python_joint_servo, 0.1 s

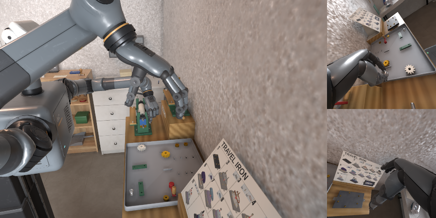R joints 39 121 10 120 110 -97 62, 412 -331 589, 0 0 -100, 91 -42 0, 96, tips 17 -13 122, 29 106 123, 6 107 125, -18 107 121. L joints 15 73 -10 105 105 -75 -54, 508 336 183, 1 0 -100, -27 96 -1, 4, tips 17 -32 124, 25 -60 125, 6 -45 65, -13 -42 58. Torso joints 756. Base. Camera 340 -730 775, 20 88 -44, 97 -22 1
right.servo_j([0.683, 2.120, 0.174, 2.095, 1.928, -1.687, 1.079])
right.gripper.move(0.096)
right.move_thumb(0.017, -0.013, 0.122)
right.move_index(0.029, 0.106, 0.123)
right.move_middle(0.006, 0.107, 0.125)
right.move_ring(-0.018, 0.107, 0.121)
left.servo_j([0.253, 1.270, -0.167, 1.839, 1.831, -1.316, -0.943])
left.gripper.move(0.004)
left.move_thumb(0.017, -0.032, 0.124)
left.move_index(0.025, -0.060, 0.125)
left.move_middle(0.006, -0.045, 0.065)
left.move_ring(-0.013, -0.042, 0.058)
torso.move(0.756)
base.move(0.000, 0.000, 0.000)

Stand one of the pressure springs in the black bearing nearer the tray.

right.servo_j([0.682, 2.122, 0.175, 2.095, 1.928, -1.687, 1.079])
left.servo_j([0.274, 1.303, -0.107, 1.698, 1.944, -1.509, -1.171])
left.gripper.move(0.000)
left.move_thumb(0.019, -0.041, 0.122)
left.move_index(0.024, -0.052, 0.123)
